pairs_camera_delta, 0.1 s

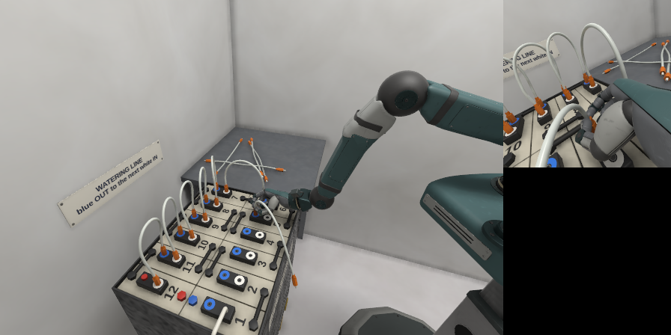R 4 149 826, -81 59 -1, -38 -51 77, 0, tips 18 40 104, 19 57 106, 6 44 66. Base. Camera 1479, -1 -84 -54

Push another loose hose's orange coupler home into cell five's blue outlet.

position x=+3 y=+15 z=+6 rotation rx=-0.7 ry=+0.5 rz=-0.7 thumb thumb_x=+2 thumb_y=+15 thumb_z=-7 index index_x=+4 index_y=-17 index_z=-8 middle middle_x=+0 middle_y=+1 middle_z=+0 | base forward=+0 left=+0 turn_left=+0.0
